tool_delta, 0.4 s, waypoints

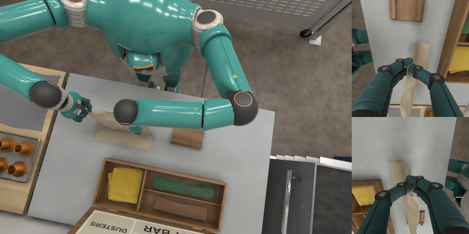R -348 748 148, 0 100 0, 20 0 98, 0, tips 0 -4 145, 12 -1 144, -12 4 147. L -131 754 101, 0 100 0, -20 0 -98, 0, tips 0 2 144, 12 -2 147, -12 -5 148. Base. Camera 1804, 0 99 17, 100 0 0

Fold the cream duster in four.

R496531530500500500500t500524485i500486492m500477488 L494470530500500499500t500476485i500520488m500523487 B500500500
